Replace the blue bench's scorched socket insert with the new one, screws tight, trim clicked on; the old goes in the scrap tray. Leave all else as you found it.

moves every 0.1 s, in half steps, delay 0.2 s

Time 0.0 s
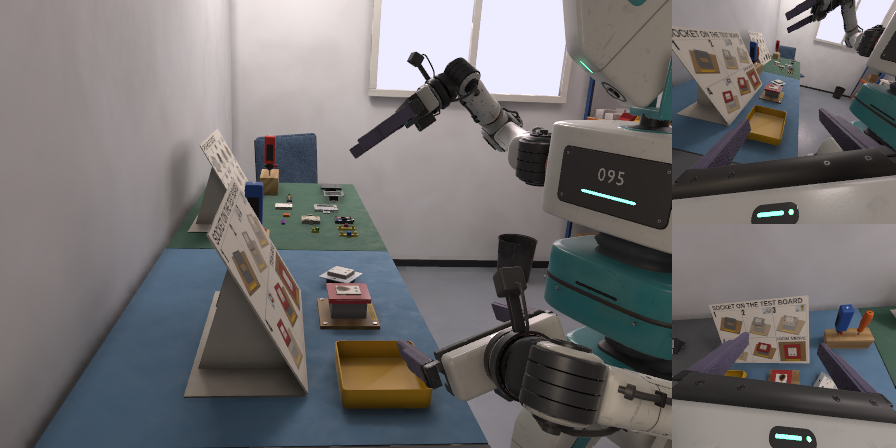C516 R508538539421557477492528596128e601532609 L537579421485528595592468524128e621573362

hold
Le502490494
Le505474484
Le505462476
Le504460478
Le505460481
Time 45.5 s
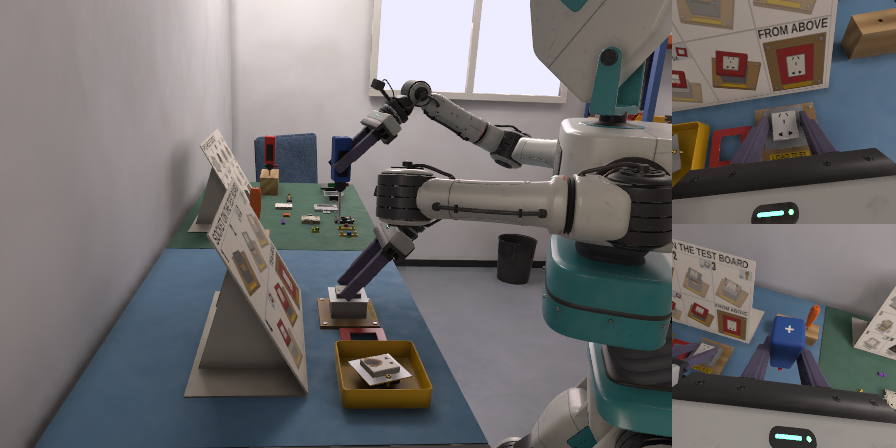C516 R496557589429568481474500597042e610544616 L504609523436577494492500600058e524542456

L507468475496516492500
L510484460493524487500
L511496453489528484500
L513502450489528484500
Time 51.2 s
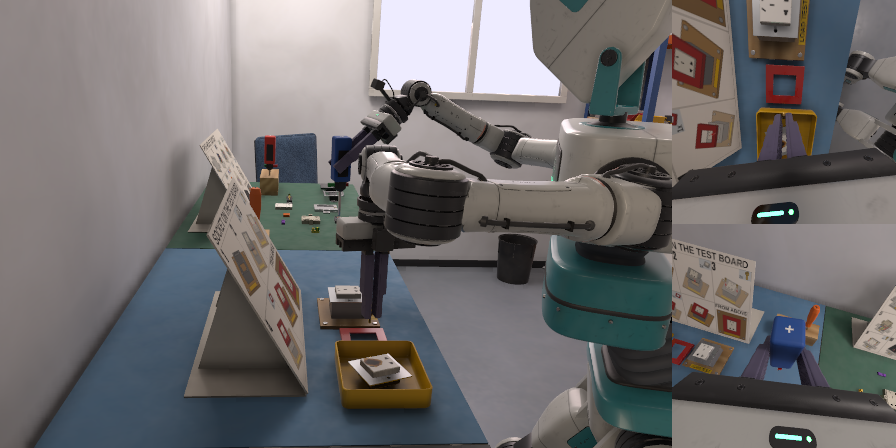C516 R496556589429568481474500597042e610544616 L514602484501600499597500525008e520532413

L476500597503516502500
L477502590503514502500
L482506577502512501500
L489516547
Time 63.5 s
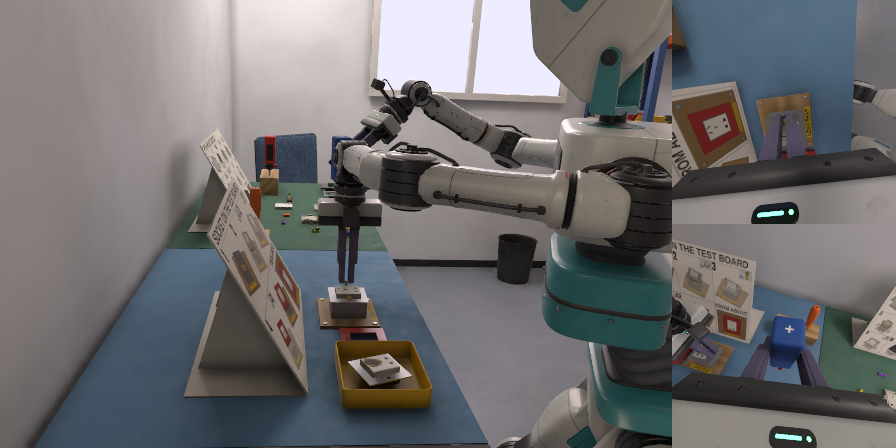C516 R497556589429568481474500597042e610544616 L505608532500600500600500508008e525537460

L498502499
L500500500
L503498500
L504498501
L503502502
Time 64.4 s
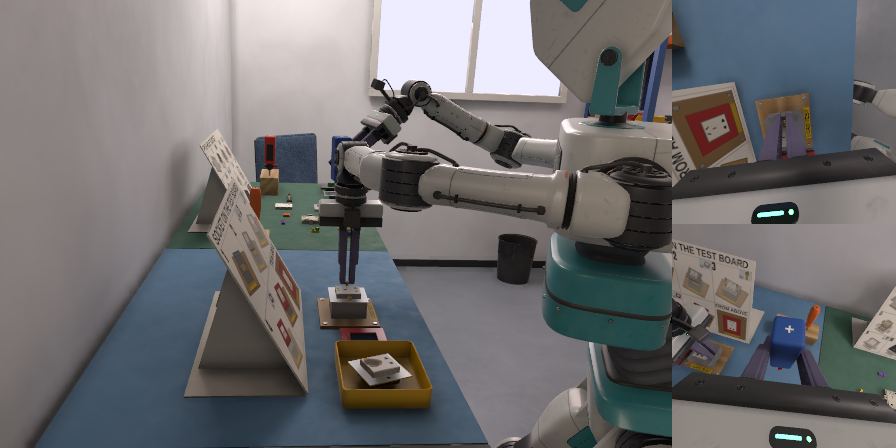C516 R496556589429568481474500597042e610544616 L506608532500600500600500508008e525537460

L500504500
L500508500
L500510500
L501510498
hold
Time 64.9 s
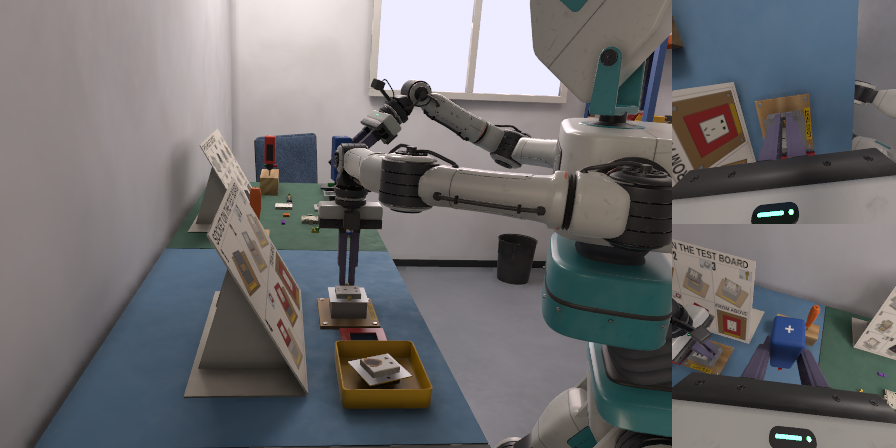C516 R496556589429568481474500597042e610544616 L506610532500600500600500508008e525538460

L501500498500500500514
hold
hold
hold
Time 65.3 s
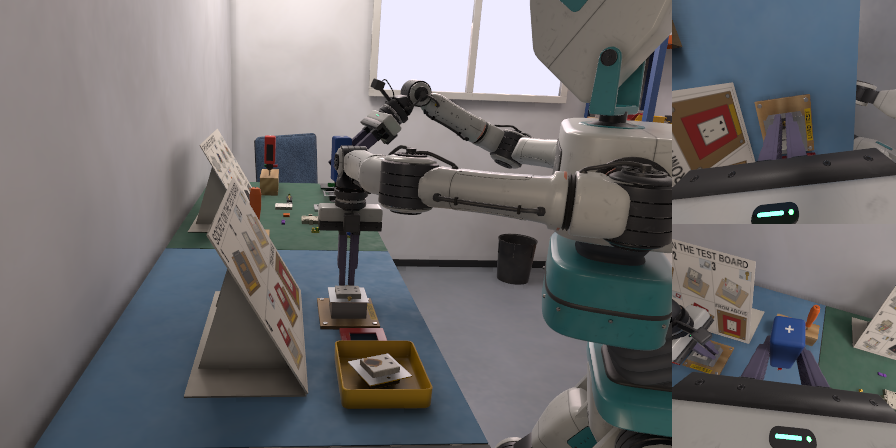C516 R496557589429568481474500597042e610544616 L506610532500600500600500508018e525538460

L500500500
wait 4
R502500481500498500500 L501472498
R505502461500494500500 L504446495502500501500
R508504433500488500500 L506446489511494506500
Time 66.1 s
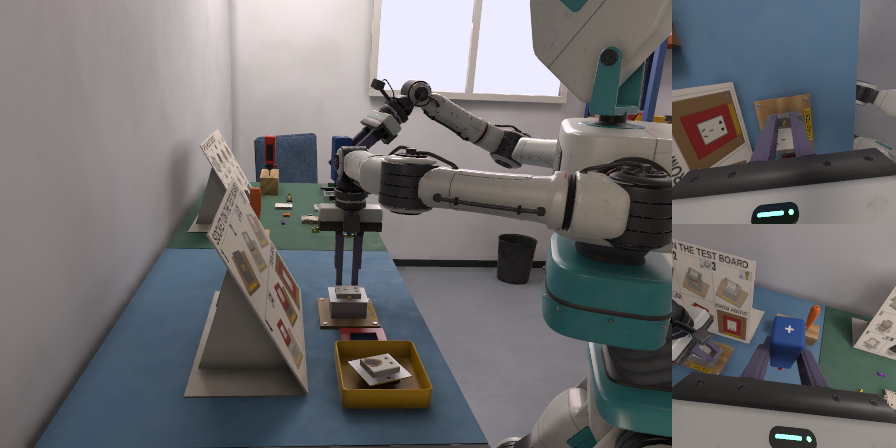C516 R496557589429568481474500597042e610544616 L506610532500600500600500508022e525537459

R508506413500486500500 L509462482521486509540
R507510402500484500500 L511474476527482511540e475480401
R508510403500484500500 L512478471532480511540e480488394
R510508404500484500500 L515480471532480511540
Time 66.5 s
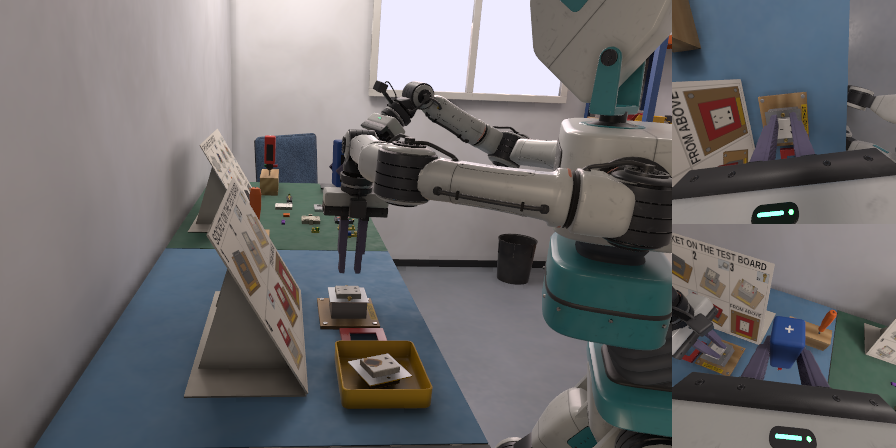C516 R498558574431568475466500594042e607546614 L507600529494599511599504515022e520532445

R510508402500484500500 L515478471530482510540
R510508402500484500500 L515478471530482510538
R511508403499482502500 L513478470532482511500
R511508403497482500500 L514478468532482511500
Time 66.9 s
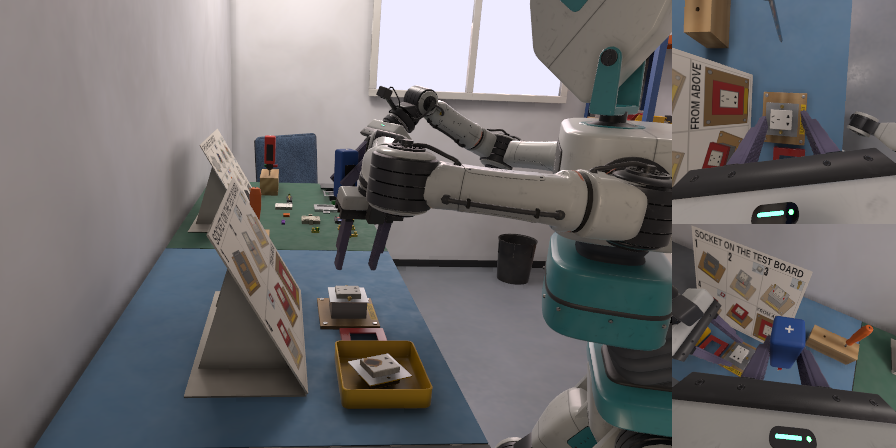C516 R500560552434568467455500589042e600547611 L510595523482593532595508531081e519532424

R510508404498484499500 L514478468529482512500
R508508403500484500500 L513478470529482512500
R510508404500484500500 L513478470532480511500
R510510414500486500500 L512476471532480511500
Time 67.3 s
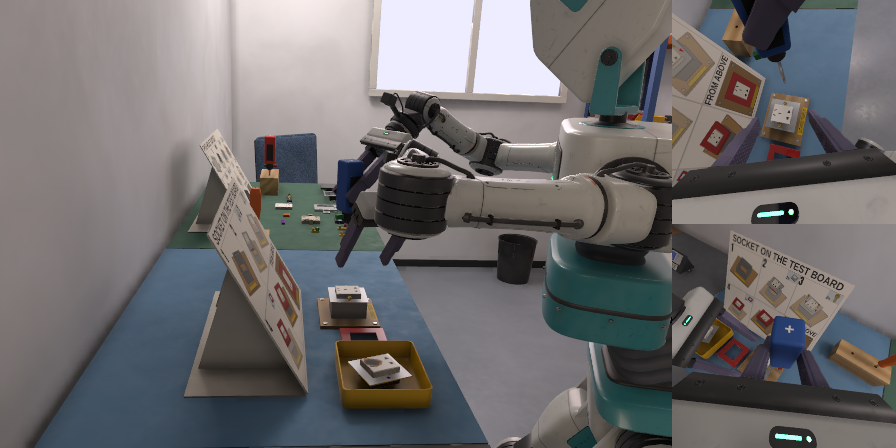C516 R502563531439568459444500583042e591549605 L513590516468581549589508546090e522535408

R509516429500488500500 L508476473529482512500
R506526456499492502500 L498478486527484511500
R503532482 L488480503526484509500
R501522498 L471488528515490507500
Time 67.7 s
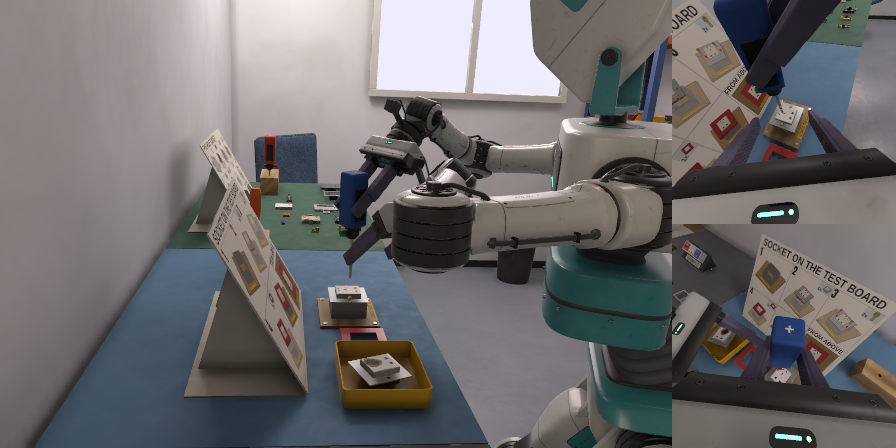C516 R504566514443568453436500577042e584551599 L515585510453565560581503559090e525541397

L461496548e484502541
L474498543e484494541
L498500529e488496529
L512500517
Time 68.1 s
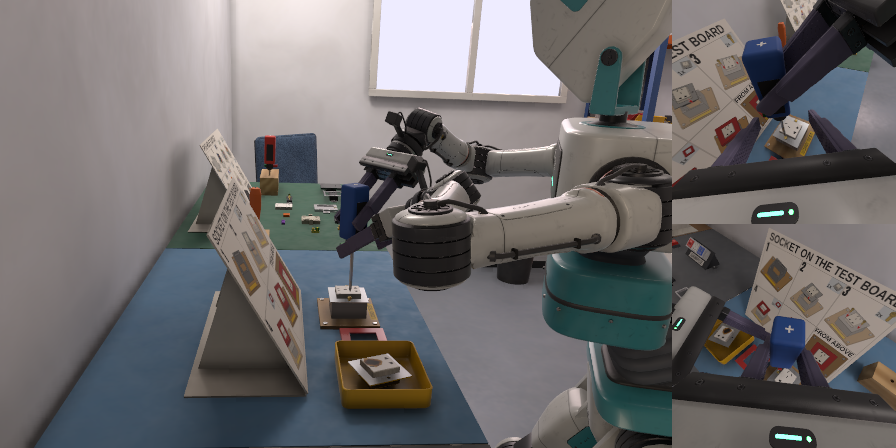C516 R504570513443567453436500577042e585552600 L508583517447557563577500564090e523543403

L515498514
L513498510
hold
hold
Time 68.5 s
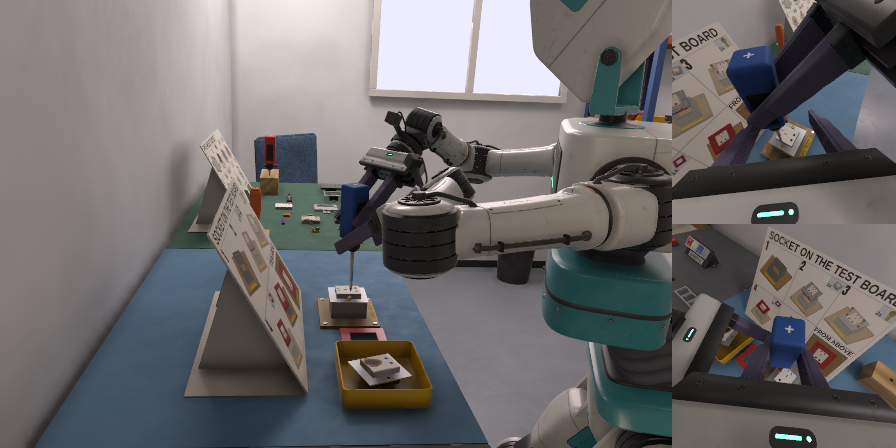C516 R504570513443567453436500577042e585553600 L511582521447557563577500564090e522543407

L500500480
L502502458
R501500498 L518504441500502500500
L534508435498506499522
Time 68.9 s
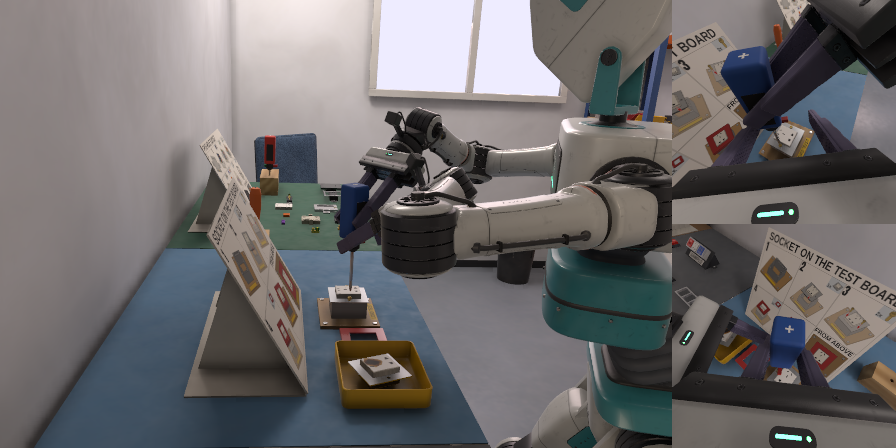C516 R504570513443567452436500577042e585553600 L511583518447557563577500564090e523543402

R502502501 L528516446492516497500
L512524461486528495500
R499502502 L499526469485534493500e536470442
R500502500 L496528469486534495500e533468450
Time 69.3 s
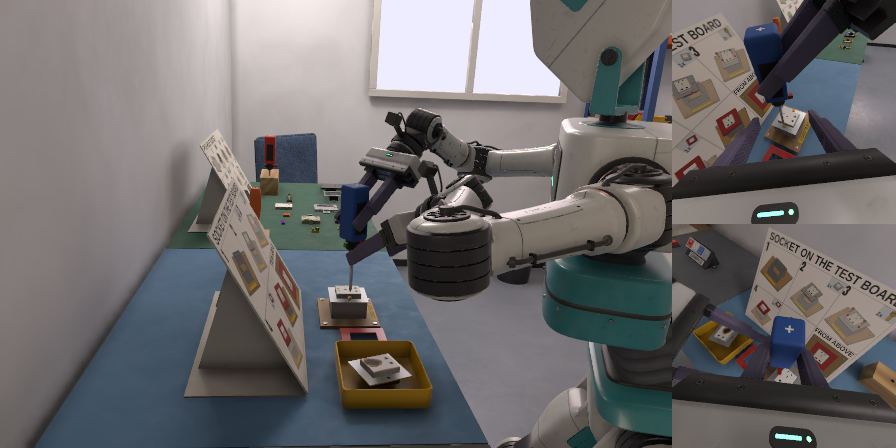C516 R504570513443567453436500577042e585553600 L516585506454561565582501557104e531542387

L496528469486534495500e526478462
R500502500e500498500 L494530468485534493500e521484473
R500508500e502500501 L494530468485534493500
R500512500e503502502 L496532472486534495500
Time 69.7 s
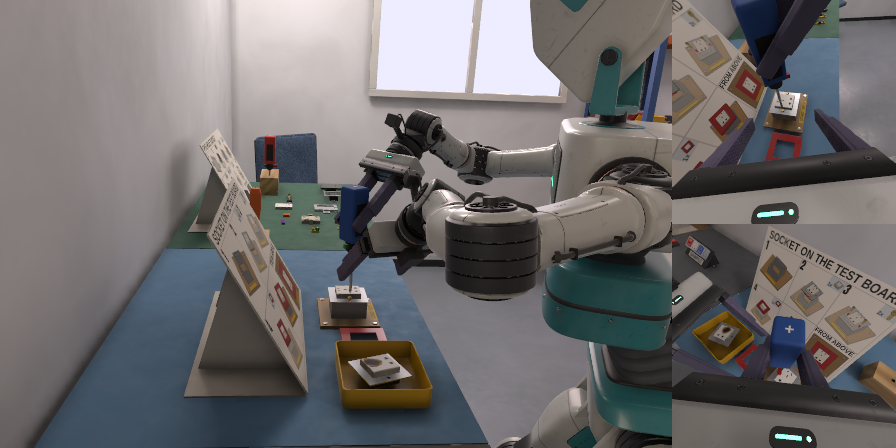C516 R504571513443567453436500577042e585553600 L515591499474569567594502534112e537537378

R500514500 L497542475488530496500
R498512499 L497556478492522497500
R498512499 L500564487496512499500
R498518496 L499562494
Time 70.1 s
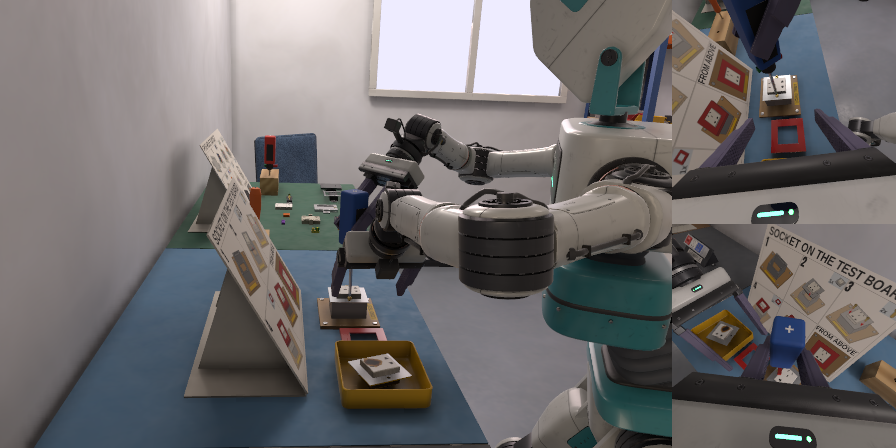C516 R504574513443567453436500577042e586554600 L514600493492576565599500511112e538538378

R497518498 L500540500
hold
L498502499
hold
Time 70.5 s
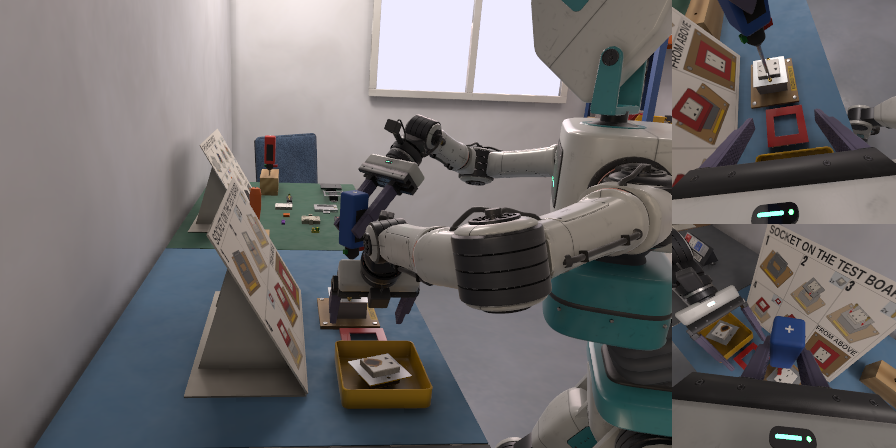C516 R504574513443568453436500577042e586554600 L514610492494577564600501508112e537541379

R497518498
L499500502
hold
hold
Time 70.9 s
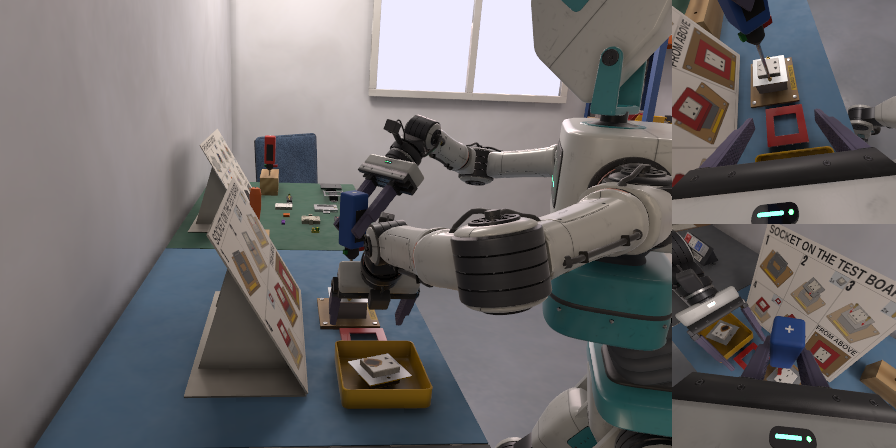C516 R504574513443568453436500577042e585554600 L514610492494577564600501508112e537541378

hold
hold
R497518498
hold
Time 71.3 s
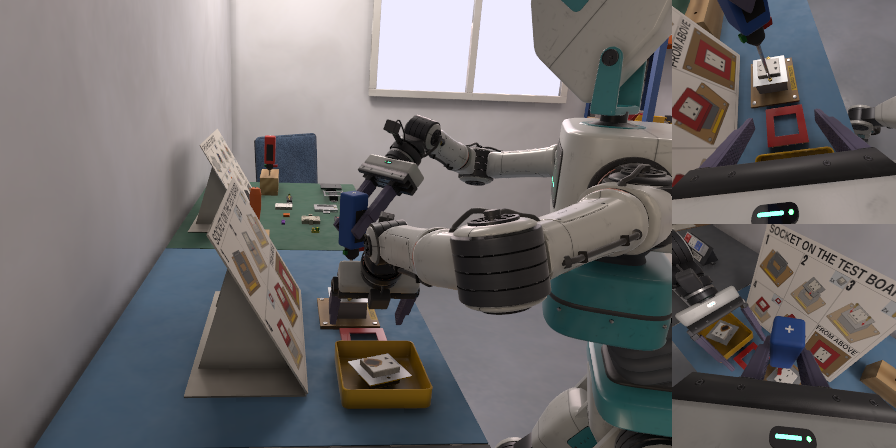C516 R503574513444568453436500577042e585554600 L514610492494577564600501508112e537541379

R497518498
hold
R497520498
hold
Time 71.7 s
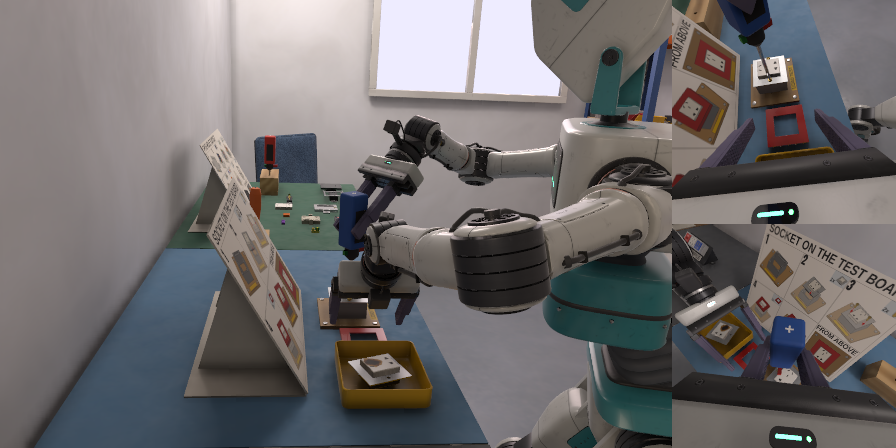C516 R503574513444568453436500577042e585554600 L514610492494577564600501508112e537541379

hold
hold
hold
hold
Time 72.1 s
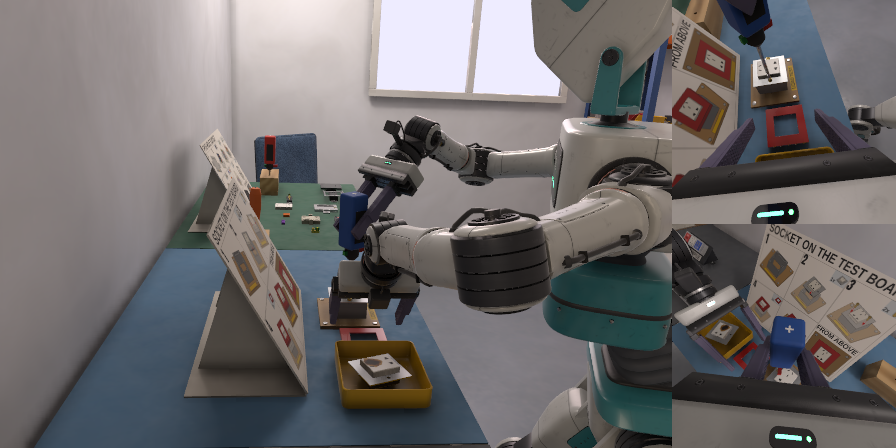C516 R503574513444568453436500577042e585554600 L514610492494577564600501508112e537541379

hold
hold
hold
hold
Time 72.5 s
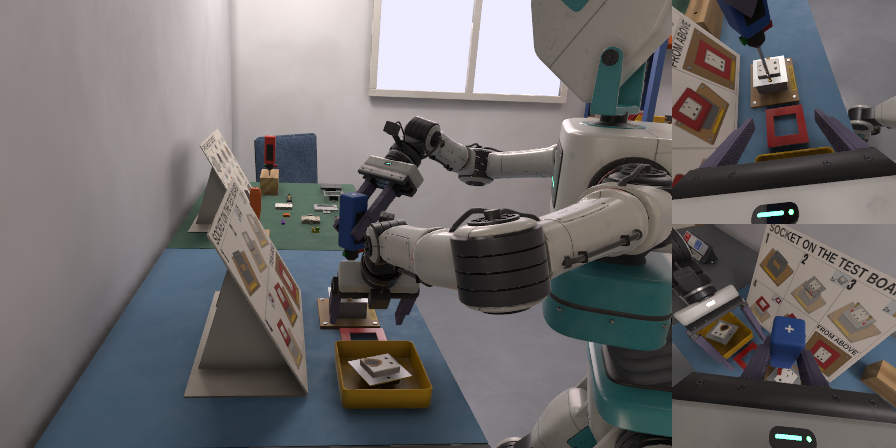C516 R503575513444568453436500576041e586554600 L514610492494577564600501508112e537541379

hold
hold
hold
hold
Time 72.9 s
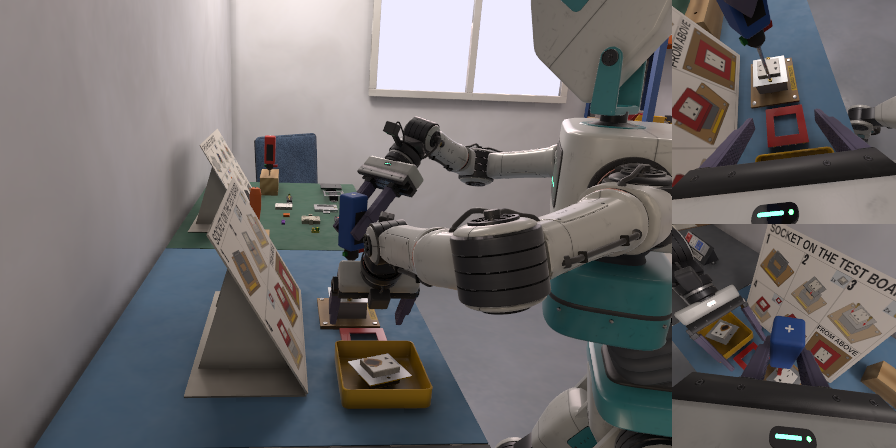C516 R503575513444568452435500576042e586554600 L514610492494577564600501508112e537541379

hold
hold
hold
R500508500
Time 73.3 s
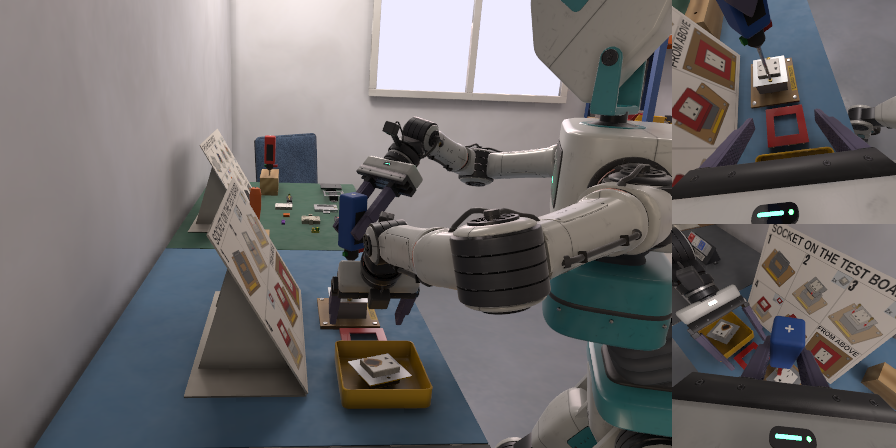C516 R503575513444568452434500575042e586554600 L514610492494577564600501508112e537541379

R503500502499504502500
R503492502499502502500
R502482504497498500500
R499468512
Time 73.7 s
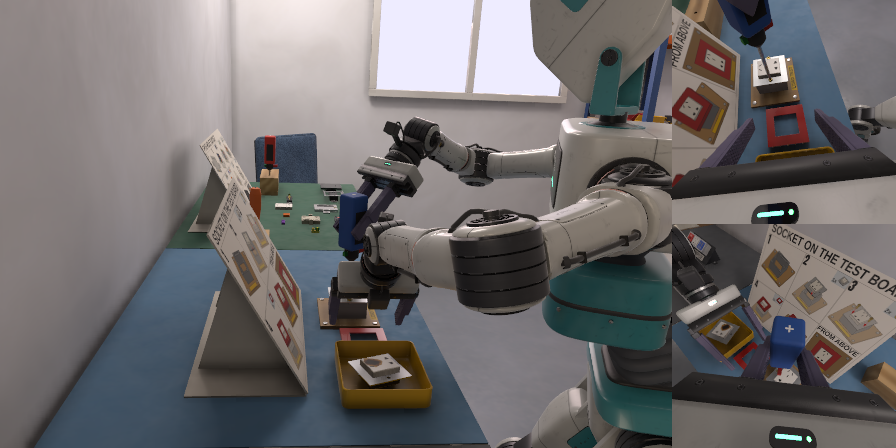C516 R504575513444567452434499576042e586555600 L514610492494577564600500508112e537541378

R499456524500500500500
R497476553502504501500
R493492578
R496512565500504500500
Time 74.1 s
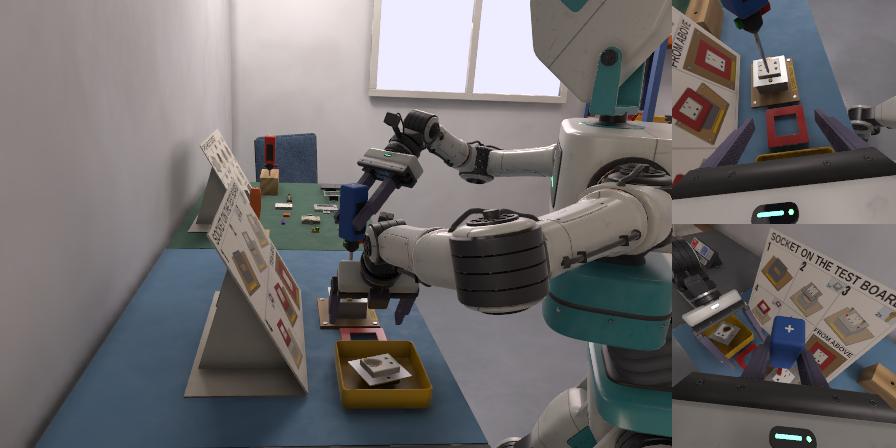C516 R503569517444567451434500575042e589552603 L514610492494577564600501508112e537541378

R497524533
R498526509
R499520502
R498516499
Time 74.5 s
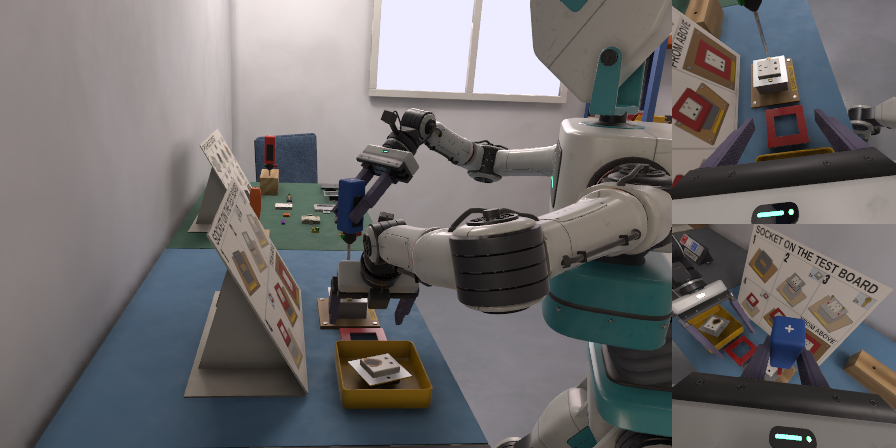C516 R502572528443567453436500577042e594554606 L514610492494577564600501508112e537541378

R497518498
R497516498
R497516498
hold
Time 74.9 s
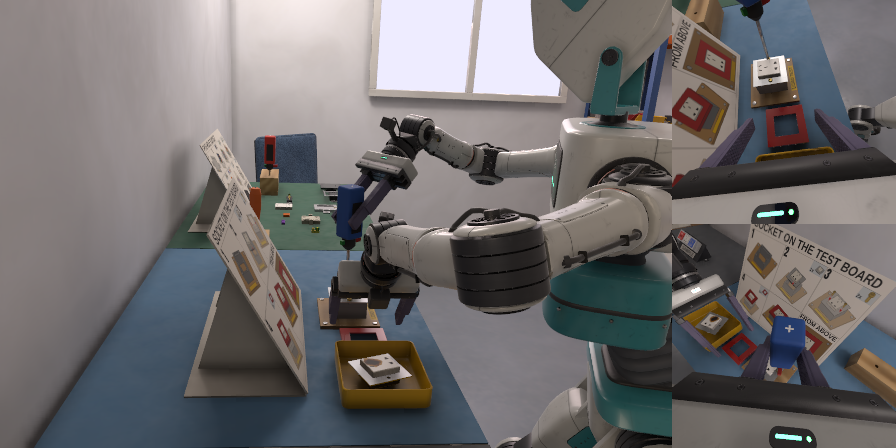C516 R502574528443567453436500577042e594554606 L514610492494577564600501508112e537541379

hold
hold
hold
hold
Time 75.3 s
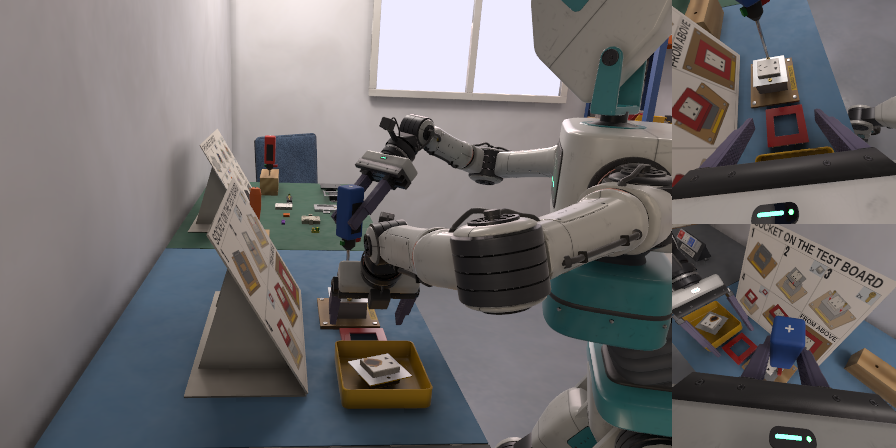C516 R502574528443567453436500577042e594554606 L514610492494577564600501508112e537541379

hold
R497516498
hold
R498516499
